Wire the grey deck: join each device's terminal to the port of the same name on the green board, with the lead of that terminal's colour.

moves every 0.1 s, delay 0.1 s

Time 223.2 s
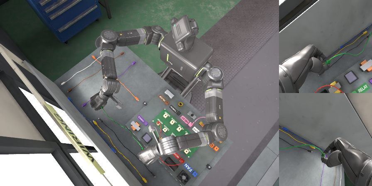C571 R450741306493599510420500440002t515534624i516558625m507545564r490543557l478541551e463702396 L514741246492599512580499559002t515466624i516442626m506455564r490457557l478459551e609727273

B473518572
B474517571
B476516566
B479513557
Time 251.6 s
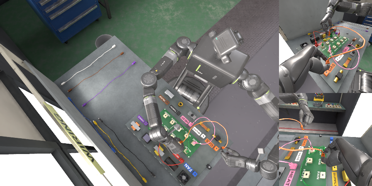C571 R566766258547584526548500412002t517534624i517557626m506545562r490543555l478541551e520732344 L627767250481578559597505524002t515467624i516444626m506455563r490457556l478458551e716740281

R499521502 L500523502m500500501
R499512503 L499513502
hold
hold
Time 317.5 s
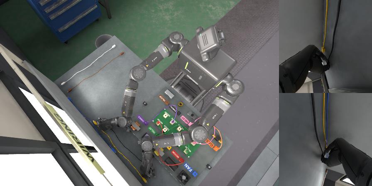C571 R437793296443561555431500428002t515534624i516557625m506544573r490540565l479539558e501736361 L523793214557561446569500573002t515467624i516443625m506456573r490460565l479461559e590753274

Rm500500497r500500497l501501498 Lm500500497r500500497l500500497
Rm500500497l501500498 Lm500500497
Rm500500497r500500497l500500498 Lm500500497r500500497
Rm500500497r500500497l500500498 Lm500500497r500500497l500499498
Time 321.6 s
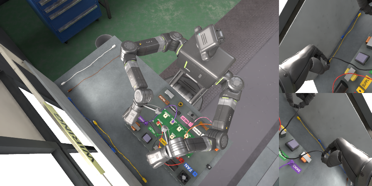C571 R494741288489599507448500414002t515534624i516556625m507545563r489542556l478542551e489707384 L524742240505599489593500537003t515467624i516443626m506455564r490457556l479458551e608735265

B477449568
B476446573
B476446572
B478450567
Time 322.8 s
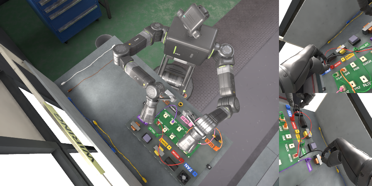C571 R516742291488599502482500402001t516535624i518557626m507545563r490543556l478542551e478707378 L561742256508599491574500567003t515467624i516443626m506455564r490457556l479458551e632735312

Re503499498
hold
hold
hold
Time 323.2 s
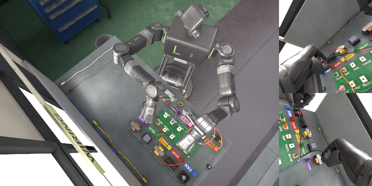C571 R516741292488599502482499402001t516535624i518557626m507545563r490543556l478542551e478706378 L561741257508599491574500567003t515467624i516443626m506455564r490457556l479458551e632735312

hold
R501500502
R505500504500500498500 L500500504501501501500
R511500506499499495500 L498500506504503503500
R525500510498497489500 L493500511509507508500
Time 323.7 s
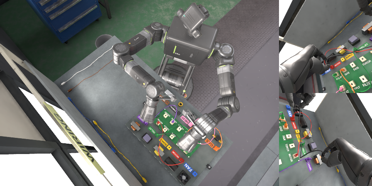C571 R517741292489599502482500402001t516535624i518557626m507545563r490543556l478542551e478706378 L561741257508599492574500567003t515467624i516443626m506455564r490457556l479458551e632735312

R540502516498496483500 L488501517514512512500
R551506520498495478500 L486506521518515514500
R557511522498495475500e495524497 L484510524520516514500
R558517522499495475500t504516495e497528495 L483516524521516513500
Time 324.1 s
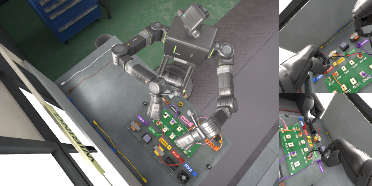C571 R532742297510599499487500401001t516535624i518557626m507545563r490543556l478542551e476711379 L557742263494599510583500555003t515467624i516443626m506455564r490457556l479458551e631738312

R557523522500495476500e500531493 L483521524521516511500
R554531521501495478500 L484530522521515509500
R551539519501496479500 L485537521519514507500
R540548515501497484500 L488545517515511505500
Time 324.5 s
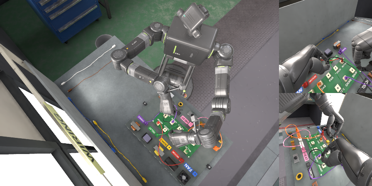C571 R557751305542591499494502400001t517535624i518557626m507545563r490543556l478542551e475722377 L549750274485590541594500535003t515467624i516443626m506455564r490457556l479458551e625745314

R528553511500498489500 L492549513510507503500
R516550507500499494500e502537501 L496547508506503502500
R506541504e502526502 L499538505
R501525502 L501524503
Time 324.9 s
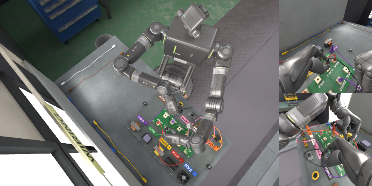C571 R570771309557582502498504400001t517535624i518557626m507545563r490543556l478542551e476739376 L545769279486581557597500524003t515467624i516443626m506455564r490457556l479458551e620754317

R499514501t500516495i501482493 L501512502i501509497
R499505501499500500500 L501504502
hold
hold
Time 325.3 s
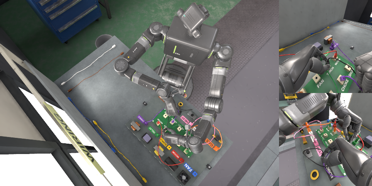C571 R570778309558582501498503400002t516534624i516557626m507545563r490543556l478542551e476744377 L545776279486581557597500524003t515467624i516443626m506455564r490457556l479458551e621757318

hold
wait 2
R501501501499500500500 L500502502501500501500
R502503501497500500500 L500505501501500503500
R502505502497501500500 L500507502501499503500
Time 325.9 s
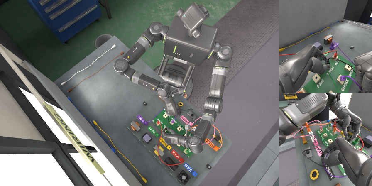C571 R570778309558582501498502400002t515534624i516557626m507545563r490543556l478542551e476744377 L545777279485581557597500525003t515467624i516443626m506455564r490457556l479458551e621758318

R501506503498503500500 L501506502501497502500
R500506503499508500500 L502505502501492501500
R500506503499514500500 L503505502500486501500
R501505503500517501500 L503505501500482500500t500492498
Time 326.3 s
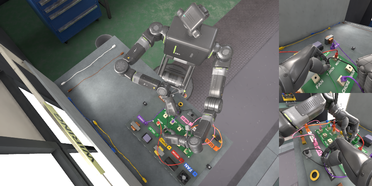C571 R570780309558582495493499400002t515534624i516557626m507545563r490543556l478542551e476747377 L545779279480579558596503529003t516467624i516443626m506455564r490457556l479458551e623761319

R501505502500519501500 L503505501500482500500t500490497i502511496
R502504502500518500500e513508491 L504505501500483500500t500488497i502512496m500500499
R502504503500515500500 L504504503500485500500t500486496i502514495e516513506
R502504503501503501500 L502504503501496499500t501485495i503515494l500500499
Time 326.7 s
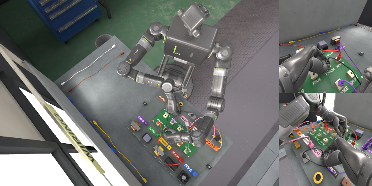C571 R570781309555581480469498405002t516534624i516556626m507545563r490543556l478542551e480751375 L546780279466579551586504551002t516467624i516444625m506455563r490457556l479458551e631770322

R500504502501491501500 L499504503500509499500t501483494i503517493
R498504500501484500500 L496504502500516499500
R497504499501482500500 L496504501500518499500
R499504499500482500500 L497504501500518499500
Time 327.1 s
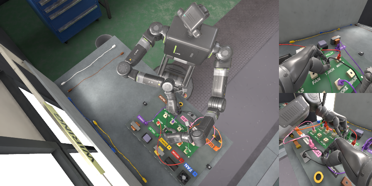C571 R570781309555582484474498403002t516534624i516556625m507545563r490543556l478542551e479750376 L545780279469579553588503547002t516466624i516444625m507455563r490457556l478458551e630768321

R500503498500483500500 L499503501500517500500
R501503499500486500500 L500503502500514500500
R501503500500490500500 L501503504500510500500
L501502505500506499500
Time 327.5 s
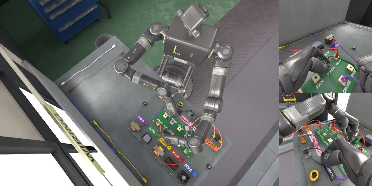C571 R570781309558582497497498400002t517534624i516556625m507545563r490543556l478542551e476747378 L545780279482579559597503526002t517466624i516444625m507455563r490457556l478458551e621759318

hold
hold
hold
L503504502500492500500
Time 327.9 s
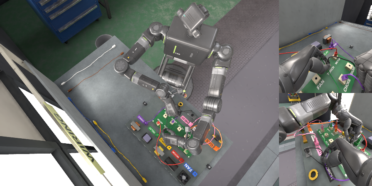C571 R570781309558581499501498400002t517534624i516556625m507545563r490543556l478542551e476746378 L545780279485579560598503521002t517466624i516444625m507455563r490457556l478458551e619757318

L504504502500484500500
L505504503500479500500
L504504503500482500500
L502504502500495499500
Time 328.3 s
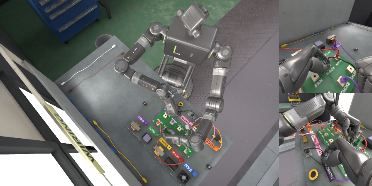C571 R570781309558581499501498400002t517534624i516556625m507545563r490543556l478542551e476746378 L545780279474579556593504538002t517466624i516444625m507455563r490457556l478458551e626765320

L500504501500510499500
L498504501500519499500
L498504503500520499500
L499504504500513499500
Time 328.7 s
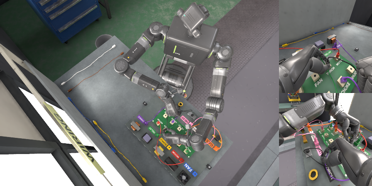C571 R570781309558581499501498400002t517534624i516556625m507545563r490543556l478542551e476746378 L545780279478579557595504532002t517466624i516444625m507455563r490457556l478458551e624762319

L501503504
hold
hold
R501501501t500517494 L501501503
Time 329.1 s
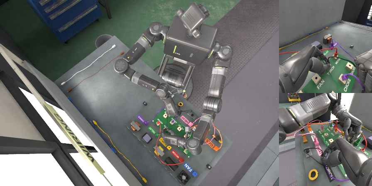C571 R570781309558581499501498400002t517534624i516556625m507545563r490543556l478542551e476746378 L545780279485579559598503521002t517466624i516444625m507455563r490457556l478458551e619757318

R501500501t500512496i502488496m500500502r500499502l500499501 L501499502t499488497i502511496m500500502r500501502l500501501
Rt499503499i500499499m500499503r501496504l500499503 Lt498497499i500500499m500501504r500502506l501502505
Rt498496500i499507500m500499509r500498508l501497506 Lt498503500i499493500m500501509r500502505l500501506
Rt498495500i499508500m500499506r500499507l501498507 Lt499504500i499492500m500501506r500502507l501502507
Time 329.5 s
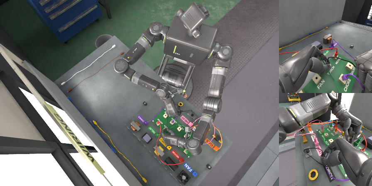C571 R570781309558582499501498400002t516534624i516557626m507545565r490542558l478541552e476746378 L545780279485579559598503521002t516467624i516443625m507455564r490458558l478459552e619757318

R501500501500499501500i499508500r500500505 L501499503t499505500i499493500m500500505r500501505
R501498501500500505500i500503500m499500502e504491494 L500497504495500499500t499503500i499496500m499500505
R502496501500500509500r500500501l500500501e508483489 L500495505490500497500t500501500i500498500m499500504l500500501
R504494502500500515500m500500502r500500501 L501493505484500496500
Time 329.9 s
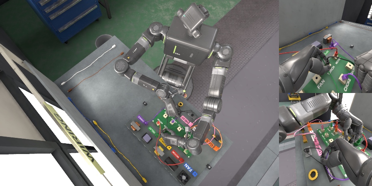C571 R570781309556583500502499400010t515529624i515565625m507544571r490540565l479539559e476745377 L545780279486581557598503521010t515471624i515436625m506456572r490460565l479461559e620758318

R505493502501500519500t501500500m500500502 L501491505480500494500t500499500m500500501
R506492502501500522500m500500502 L500491506478500493500
R506493502500500521500t500501500m500500502 L500492507479500493500
R505494502500500517500m500500502 L500494505483500495500
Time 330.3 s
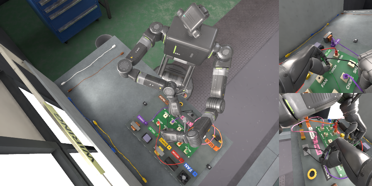C571 R571779309534594501502500400010t515529624i515565625m506544573r490540566l478539559e483734369 L545777279492594534598501521010t515471624i515435625m506457575r490460566l479461559e625760318

R503496501500500511500m500500501 L500495504489500497500i499500500
R501499501500500506500 L500498503495500499500
R500500501500500502500m500500499 L500499502i500501500
hold
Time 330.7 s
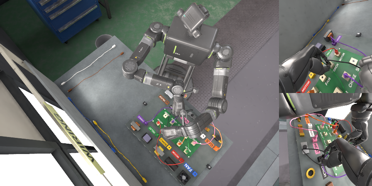C571 R572778309517599501501501400009t515530624i515565625m506544575r490540566l478539559e490728365 L546775280497598517598500521010t515470624i515435625m506457575r490460566l479461559e628760318

L500499501500500500500
Rt500503500i500497500 Lt500498500i500502500
Rt500505500i500495500 Lt500496500i500504500
R500500502500500499500i500495500 L500500501i500504500
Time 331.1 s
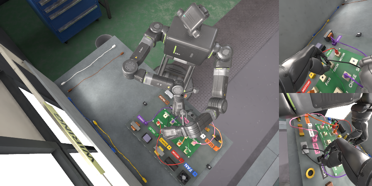C571 R572778309517599501501501400007t515531624i516563626m506543574r490540566l478539559e490728365 L545775280497598517598500521008t515470624i515436625m506457575r490460566l479461559e628760318

Rt500505500i500495500 Lt500496500i500505500
R500500502499500499500t500504500i500495500 Lt500496500i500505500
Rt500504500i501495500 L500500501i501505500
Rt500502499i500497499 L500500501t500496500i500501500
